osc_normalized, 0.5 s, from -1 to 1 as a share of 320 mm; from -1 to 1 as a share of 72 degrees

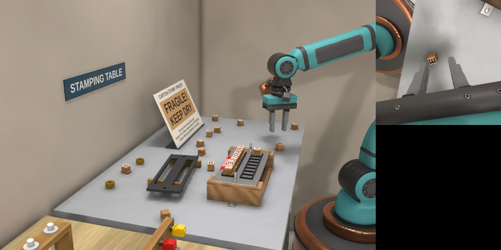R 410 55 95, 0 0 -100, 97 26 0, 37. Camera 715 1428 527, 1 -96 -29, -100 -1 -1

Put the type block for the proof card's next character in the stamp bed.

[-0.019, -0.031, -0.060, 0.001, 0.000, 0.015, 0.33]
